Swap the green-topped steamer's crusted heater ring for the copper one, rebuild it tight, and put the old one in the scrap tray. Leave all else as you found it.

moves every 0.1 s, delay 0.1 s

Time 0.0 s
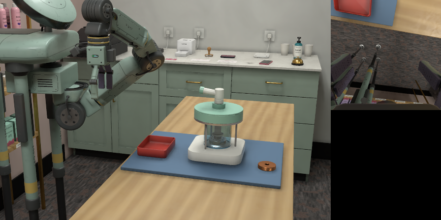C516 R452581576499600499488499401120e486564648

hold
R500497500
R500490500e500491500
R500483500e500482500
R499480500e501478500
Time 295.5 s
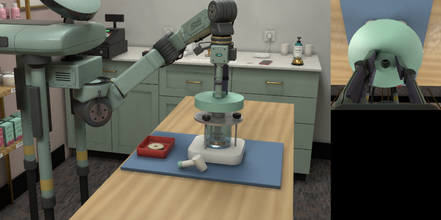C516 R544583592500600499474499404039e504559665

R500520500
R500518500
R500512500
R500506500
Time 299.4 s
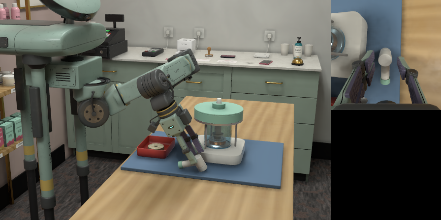C516 R523623559549587506477519405046e518571642

R508513502
R503506501
R501502500
hold
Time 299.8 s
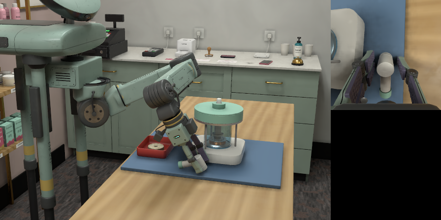C516 R526629560548587506477520405046e519574643

R500500500500500500470
hold
hold
hold
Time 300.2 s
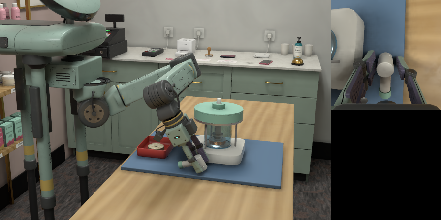C516 R526629559548587506477520405039e519574643

hold
hold
hold
hold
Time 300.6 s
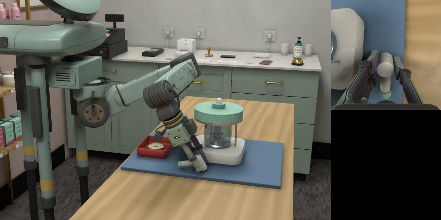C516 R526629559548587506477520405027e519574643

hold
hold
R500487500
R500474500
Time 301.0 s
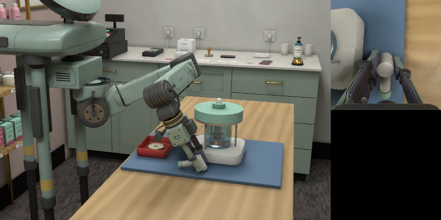C516 R526629559548587506477520405027e519574643

R501460502
R502452503500500501500
R503448505500500502500
R504450508500500503500e493488505
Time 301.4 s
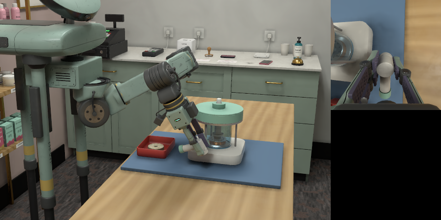C516 R527614560548588506477519405027e516568645

R506450511500500505500
R508451515500500507500
R511454521500500509500
R514461526499501511500
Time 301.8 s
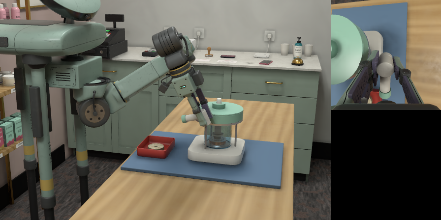C516 R529592565541591505475517405027e512563648

R518470532498500514500
R521479537498500516500e492497522
R522490539499500517500e489494524
R521497539499499517500e489495523
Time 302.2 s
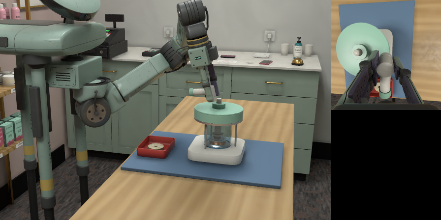C516 R536579578522597502472509404027e510562655

R517503532498499514500e492499518
R513505524498499510500e495500513
R506504512500499505500e498500506
R502502504e499499501
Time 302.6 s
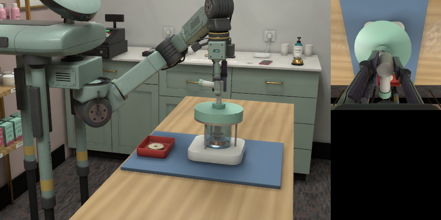C516 R543579592502600499472499404027e506561663

hold
hold
R500505499501499500500
R499511499
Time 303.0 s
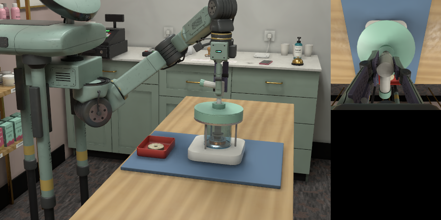C516 R544580593500600500472500404027e506561663

R499514499501499500500
R500512500
R500507500
hold
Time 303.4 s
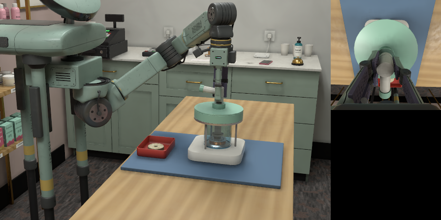C516 R544584592500600501474501404027e507563664

hold
hold
R500503500
R500507500
R500510500
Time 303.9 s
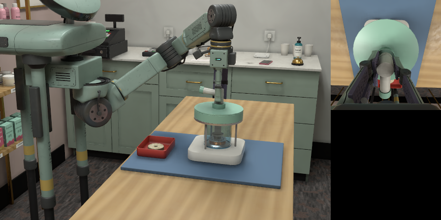C516 R543585592501600501474501403027e507563665

R501513500
R501513500
hold
hold
R502507500
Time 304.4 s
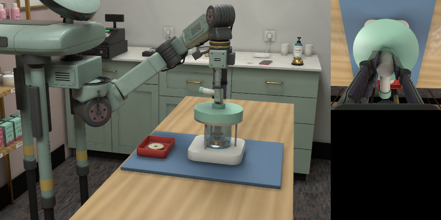C516 R543586592501600501474501403027e507563665

R502502500
R501499500
R500498500
hold
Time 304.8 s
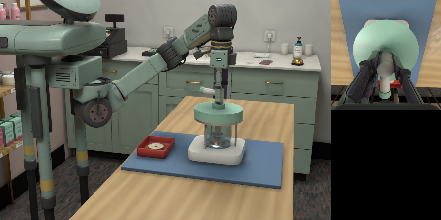C516 R544585592500600501474501403027e507563665

R500498500
hold
hold
R500498500500500500523
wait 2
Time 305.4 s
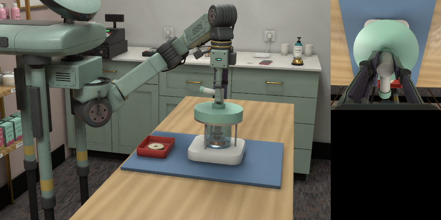C516 R544585592500600501474501403029e507563665

hold
hold
hold
R494500502501500500530
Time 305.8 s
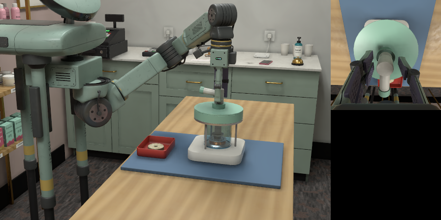C516 R544585592500600501474501403050e507563664

R484499505
R471497508500500500500
R460494512e484494522
R454492513e482492523
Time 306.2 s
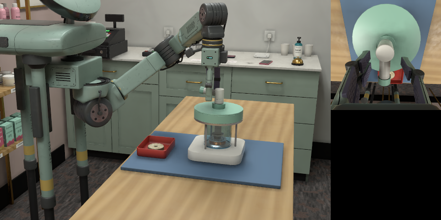C516 R535584595500600501474501404065e505562668

R453489513e482492521
R457489512
R466491511
R479494507
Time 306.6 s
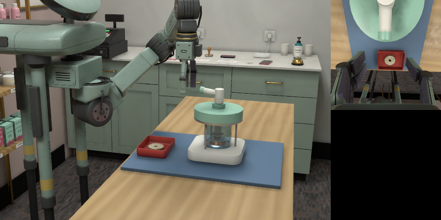C516 R516580600501600501474501403080e497559677

R491497503
hold
hold
hold
